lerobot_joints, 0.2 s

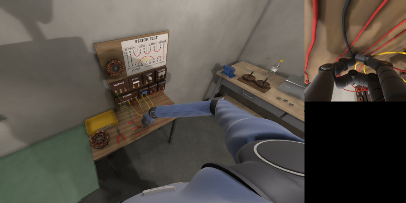R joints 49 40 -87 100 -39 -77 77, 778 -243 27, 63 -33 -70, 68 68 28, 0, tips 0 -10 173, 15 9 173, -15 -25 120. Torso joints 933. Base. Head -20 45. Camera 133 -34 931, 66 -23 -72, -34 -94 0
{"j1.pos": 49.3, "j2.pos": 40.1, "j3.pos": -86.9, "j4.pos": 100.2, "j5.pos": -38.9, "j6.pos": -77.4, "j7.pos": 76.6, "grip.pos": 0, "thumb_x.pos": 0.0, "thumb_y.pos": -10.2, "thumb_z.pos": 173.4, "index_x.pos": 15.2, "index_y.pos": 9.3, "index_z.pos": 173.0, "middle_x.pos": -15.2, "middle_y.pos": -25.1, "middle_z.pos": 119.6, "t1.pos": 933.5, "forward.pos": 0.0, "left.pos": 0.0, "turn_left.pos": 0.0, "pan.pos": -19.6, "tilt.pos": 45.4}

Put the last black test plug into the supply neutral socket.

{"j1.pos": 49.0, "j2.pos": 40.2, "j3.pos": -86.4, "j4.pos": 100.5, "j5.pos": -39.3, "j6.pos": -77.7, "j7.pos": 76.6, "grip.pos": 0, "thumb_x.pos": 0.0, "thumb_y.pos": 7.8, "thumb_z.pos": 162.4, "index_x.pos": 15.2, "index_y.pos": -9.8, "index_z.pos": 162.5, "middle_x.pos": -15.2, "middle_y.pos": -25.3, "middle_z.pos": 120.0, "t1.pos": 933.5, "forward.pos": 0.0, "left.pos": 0.0, "turn_left.pos": 0.0, "pan.pos": -19.6, "tilt.pos": 45.4}
